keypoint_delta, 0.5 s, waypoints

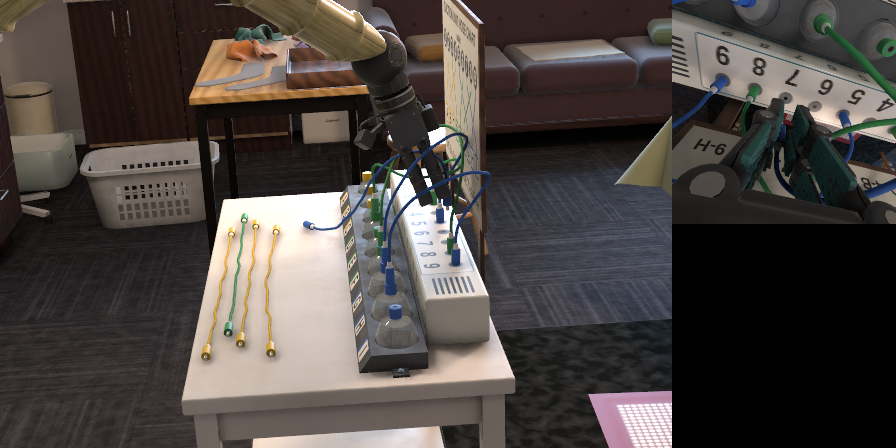R 122 547 1696, 33 95 1, -3 0 100, 12. Base. Camera 1515, -2 33 94, 100 6 0

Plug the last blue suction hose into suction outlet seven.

R500555500500500512500500488 B500500500
